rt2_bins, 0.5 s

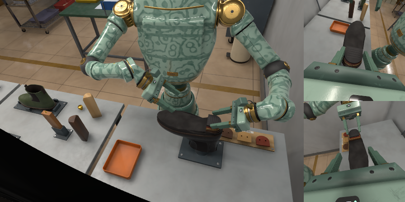R 439 59 333, 6 79 -61, 100 -6 1, 80. L 455 219 267, -7 -83 -55, -100 8 1, 54. Base. Camera 930 153 887, -63 -24 -74, -24 97 -11

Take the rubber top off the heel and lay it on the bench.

0 128 128 128 128 128 128 69 130 143 148 128 128 128 155 128 128 128
